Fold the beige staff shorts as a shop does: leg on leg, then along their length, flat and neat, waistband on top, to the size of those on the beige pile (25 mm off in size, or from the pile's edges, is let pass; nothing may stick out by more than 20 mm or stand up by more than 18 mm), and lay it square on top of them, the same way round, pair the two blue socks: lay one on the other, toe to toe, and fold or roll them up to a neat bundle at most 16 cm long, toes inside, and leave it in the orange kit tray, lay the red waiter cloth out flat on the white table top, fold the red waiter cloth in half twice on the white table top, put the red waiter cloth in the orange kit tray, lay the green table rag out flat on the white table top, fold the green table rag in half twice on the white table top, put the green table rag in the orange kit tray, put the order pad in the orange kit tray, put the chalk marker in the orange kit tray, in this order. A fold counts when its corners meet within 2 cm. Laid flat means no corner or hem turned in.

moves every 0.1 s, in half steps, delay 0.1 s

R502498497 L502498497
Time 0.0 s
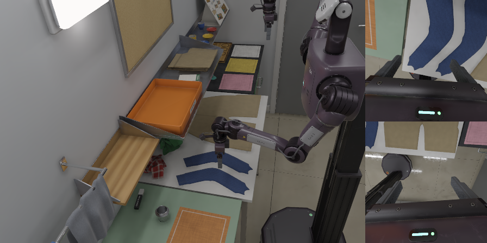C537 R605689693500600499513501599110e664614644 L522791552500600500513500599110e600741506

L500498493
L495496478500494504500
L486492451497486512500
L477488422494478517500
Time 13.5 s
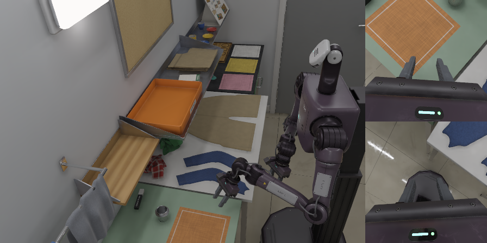C537 R584814526476597490462500593046e631791609 L512810500450584480463500593046e612784460

Re506500494
Re514502490
Re518502486
Re519502484
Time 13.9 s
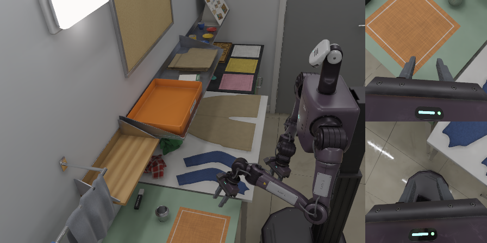C537 R584814526476597490462500593046e632792608 L512811500450584480463500593046e612784460

hold
hold
hold
B501499498
R502498501 B503496491
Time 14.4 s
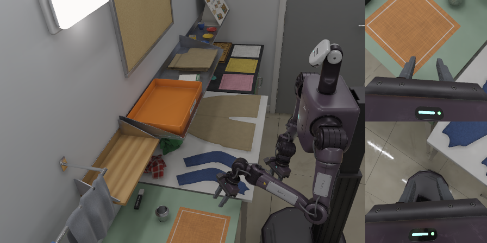C537 R584815526476597491462500593046e635792606 L513811500450584480463500593046e612784460

B508491479
B512485466
B516480455
B520476445
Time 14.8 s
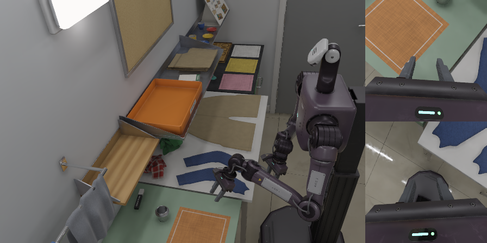C537 R581814533475597492468499595046e636792611 L508811512448584483469500595046e604784466

B523472437
B524469431
B525468427
B525467425
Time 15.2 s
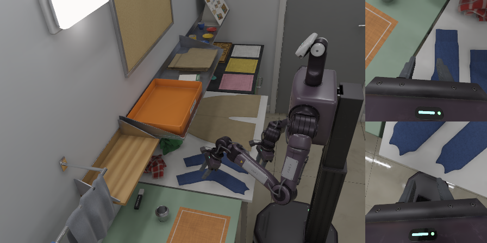C537 R572814560475597497486500599046e641792626 L496811553446584493487500599046e583784490

B526467424
B525468427
B523470432
B521473439
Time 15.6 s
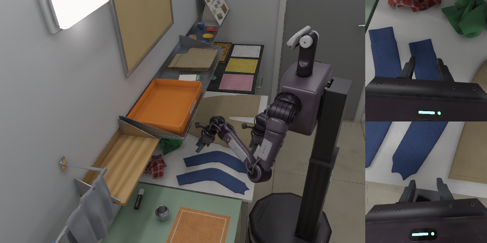C537 R569814594474597502509500600046e651792642 L493811604446584505510500599046e563784522

B519477447
B515481457
L501498498 B511486469
B507492482
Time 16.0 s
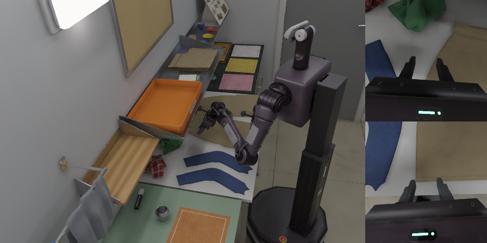C537 R572814618475597507526500597046e661792652 L499811641448584514526500596046e554784548

B503498493
hold
R499500497
hold
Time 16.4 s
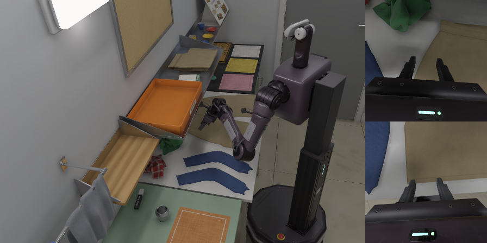C537 R573814623475597508529500596046e663792654 L501810648448584516530500595046e553784554

hold
hold
hold
hold
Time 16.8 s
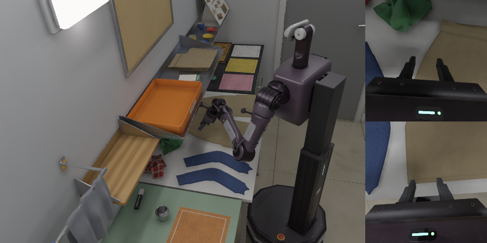C537 R572814623475597508529500596046e663792654 L501811648448584516530500595046e553784554

R501500498 L499500502
R499508494 L484508523
R495516490 L465518544
R493518489 L455524554
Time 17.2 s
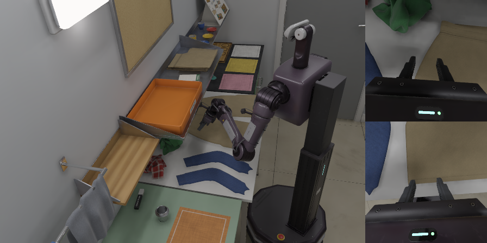C537 R572815622475597508529500596046e662792654 L499812650448584516530500596046e552784557

R494518487500502500500 L455524554
R495518485 L456522553501500498500
R495518485 L457522551
R493518484 L456522553500502500500
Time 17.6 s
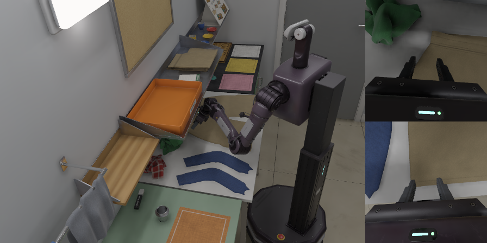C537 R570820620476597508530500595046e660791656 L488817662449585516530500596046e550784570

R493520484 L457522551
R496522488 L462524538
R497524489 L466526524
R498526487 L468526518
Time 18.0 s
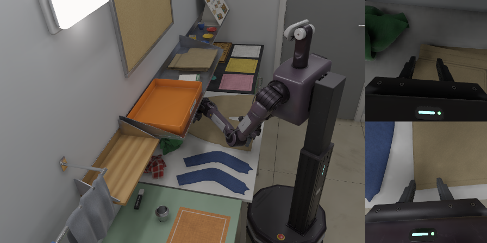C537 R568824616476597508530499595046e657791657 L479823672450585516530500595046e547782583

R498526487 L472526515
R499518494 L485520509
R501512498 L496510502
R504508498 L503506499
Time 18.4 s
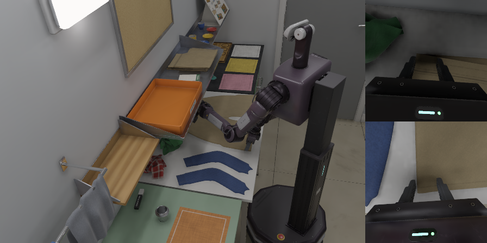C537 R567830614476597508530500595046e655791658 L473829676450585516530500595046e545779588

R504508500 L503506499
R502508501 L503508499
R502508501 L503508499
hold
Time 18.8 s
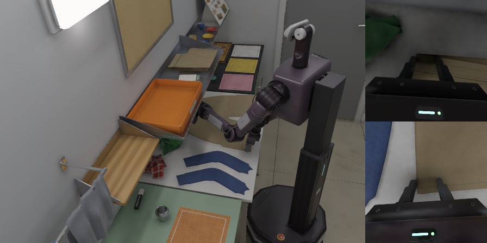C537 R567832614476597508530500595046e655791659 L472831676449585516530500595046e546780588

hold
R502504501
hold
R502502501500502500493 L503504499498500499493
hold
R503504499499500502500
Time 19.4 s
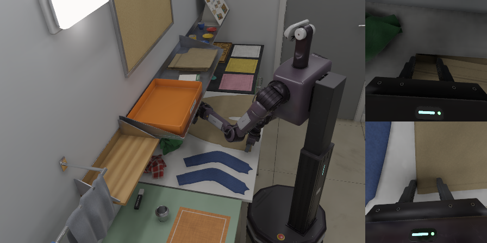C537 R567832614476597508530499595047e655791659 L472831676449585516530500595046e546779588

hold
hold
hold
R503504499498500499493 L503504499498500499494
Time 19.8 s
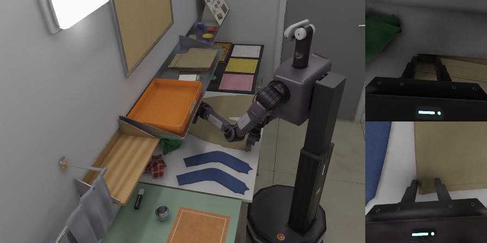C537 R568832614475596508530500595040e655790660 L473831676449585516530500595039e546779589

R503504502
R502504504500500500494 L503504502500500500493
R504504505
R504504505500500500493 L503504502498500499494
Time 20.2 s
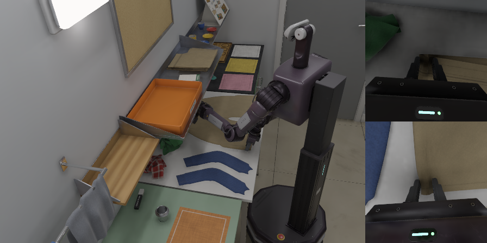C537 R568832615475596508530500595027e655791660 L473831676449585517530499595026e546779589

R504504505 L504504505
R504504505498500499494 L504504505499500502493
R505504508
R506504506500500500493 L503504502498500499493
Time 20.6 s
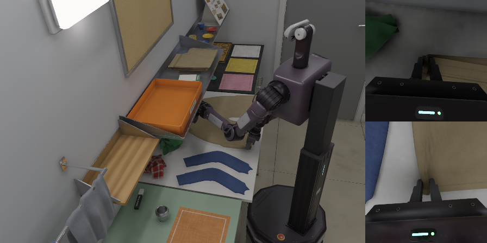C537 R568832616475597508530500595015e656791660 L473831678449584516530500595014e546779590

R506504506500500500493 L502504504498500499493
R506504506500500500494 L503506502
R505504508501500498494 L502504504
R505506508501500498495 L504504505
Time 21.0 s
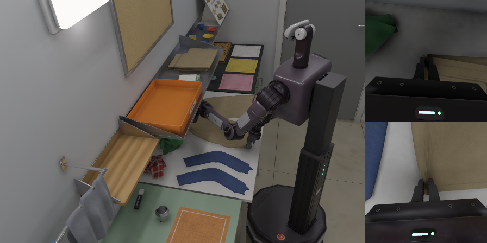C537 R568832617475596508530500595010e657791660 L474831678449585516530500595006e545779591

hold
L502504501
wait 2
R504488505 L502492501
R505472508501500503500 L503482502
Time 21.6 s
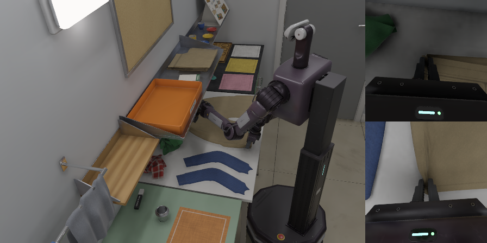C537 R568832617475597508530500595008e658791660 L474831679449585516530500595006e545778591

R504462505 L503472502
R506460506 L503468502
R509460512504500500500 L503472502
R511462523506502501500 L502476504502500501500
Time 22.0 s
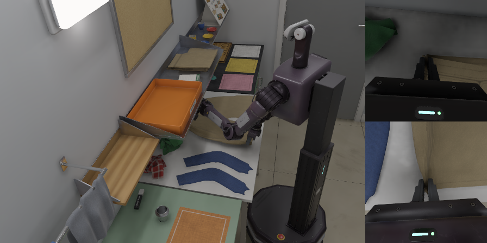C537 R569825619474596508530500596008e659791659 L474826680449585516530500595006e545778591

R510464530507500500500 L503478507501500503500
R510464530507500500500 L503478507501500503500
R511462528507500500500 L504478505501500503500
R514462527509500501500 L504478505501500503500
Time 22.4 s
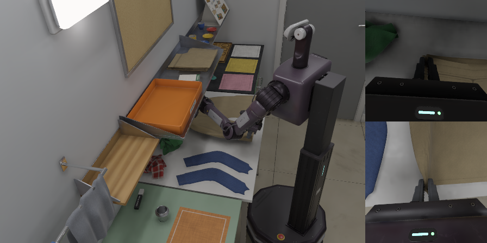C537 R571817625474596513530496595008e660791660 L474822681449584516530500595006e544778591

R512464526509500501500 L504478505501500503500
R512464531507500500500 L504480505501500503500
R513470536507500500500 L503484507501500503500
R515476540508500503500e515500507 L505484508
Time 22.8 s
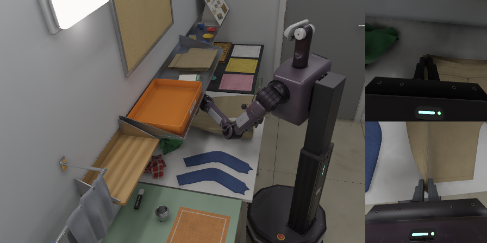C537 R573809631473595518530490595008e661791660 L475817682447583517530500595006e544777591

R516478543510500504500 L505486508
R516478543508500503500 L505486508
R515478544508500503500 L505488508501500503500
R515478544508500503500 L505488508
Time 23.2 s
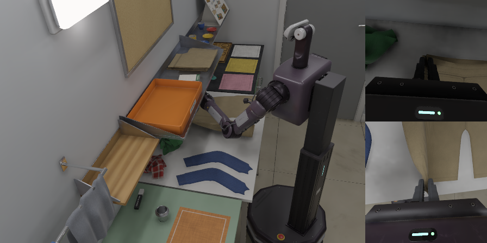C537 R576804641472593524530485594008e664791663 L475815684447583517530500595006e543777593

R516478543509500501500 L504488505
R516478538508500503500 L504488505
R511486523506500501500 L502490504
R505496508
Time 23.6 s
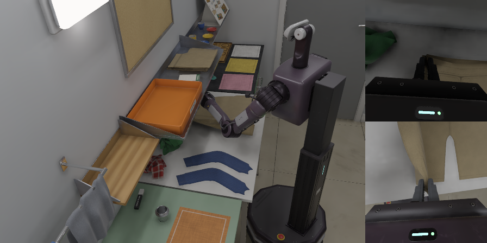C537 R579799650470591529530480593008e668790666 L476813685446582517530500595006e542776593

hold
hold
hold
hold
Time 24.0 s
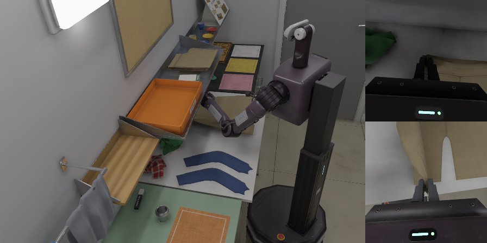C537 R579799651470591530530479593008e668790667 L476812686446582517530500595006e542776594

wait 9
B502497500
B506488500
B513477500
B519466500
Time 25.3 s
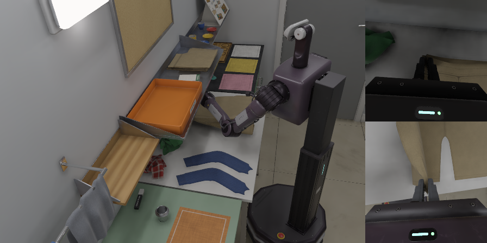C537 R580799654470591531530478593008e669790669 L476812688446582517530500595006e543776596

L506500509499500502500 B524456500
B527450500
B529447500
L500496496 B529446500
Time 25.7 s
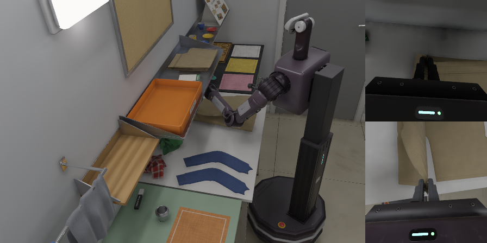C537 R587799677470591530530479593008e676790688 L484812711445582517530500595006e549776616

B528448500
B526452500
B523459500
B518467500
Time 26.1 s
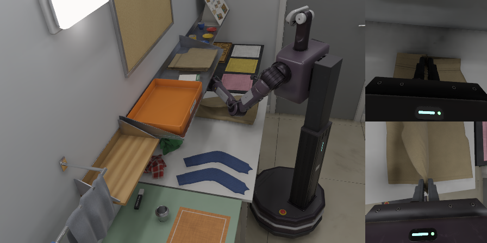C537 R595799701470591530530479593008e683790713 L492812735445582517530501595006e557776640

B512478500
B506489500
hold
hold
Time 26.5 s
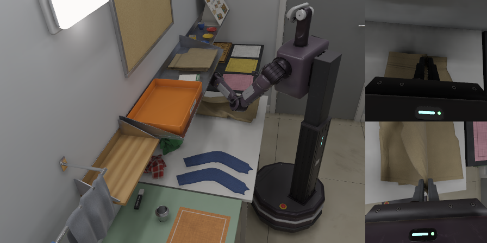C537 R598799710470591530530479593008e687790725 L495812745445582517530501595006e561776651

hold
hold
hold
hold
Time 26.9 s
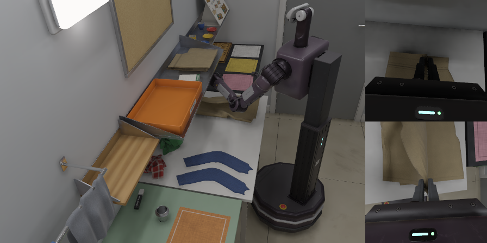C537 R598799709470591530530479593008e687790725 L494812743445582517530500595006e561776652

hold
hold
hold
hold
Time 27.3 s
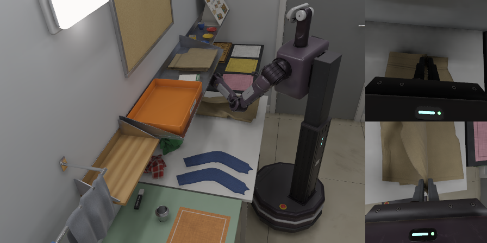C537 R598799709470591530530479593008e687790725 L494812744445582517530500595006e561776652

R506510520498500503500 L502504504
R512522541496500507500 L502508508497500501500
R515526547496498510500 L501508510496500500500
R513526548496498510500 L501510510497500501500
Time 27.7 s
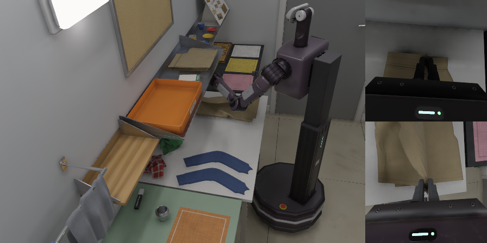C537 R599802715467590528530482594008e693789726 L494814745445582516530502595006e561775653

R513526548496498510500 L502512508497500501500
R512524545496498510500 L500510507497500501500
R512524545496500510500 L500510507497500501500
R512524545495500509500 L500510507496500500500
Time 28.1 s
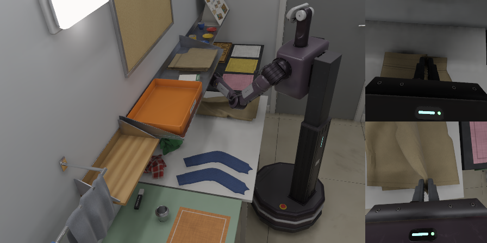C537 R602808726461589525530487595008e706785727 L494816747445583514530504595006e560774656

R511526540494500506500 L500510507
R511526532493500503500 L501512506
R509526531494500501500 L501514506498500499500
R509528531494500501500 L501512506497500501500
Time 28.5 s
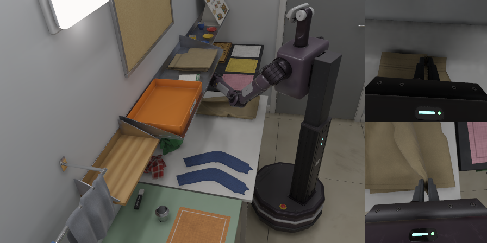C537 R604814735457588520530493595008e714785713 L494820749446583512530506595006e561772659

R508526533494500501500 L500512507497500501500
R511526532494500501500 L501514506
R511526532494502501500 L503514507498500499500
R510526530494502499500 L501512506497500501500
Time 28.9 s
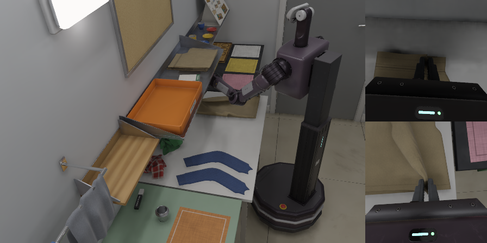C537 R606820742456589515530498595008e707787693 L494823751446583510530508595006e561771662

R508524521494500499500 L501510506497500501500
R505520515496500500500 L502512501
R505518510497500498500 L502510501501500498500
R506518509495500497500 L503508499
